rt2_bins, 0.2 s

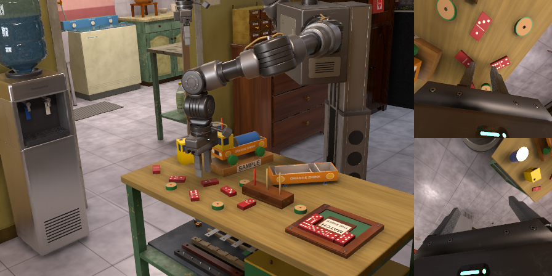R 517 -99 394, 0 0 -100, 0 100 0, 110. L 521 463 70, 0 0 -100, 65 76 0, 34. Base. Camera 624 1819 666, -8 -94 -34, -99 10 -5

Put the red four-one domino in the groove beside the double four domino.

0 128 128 128 128 128 128 0 149 105 126 127 128 157 176 128 128 128
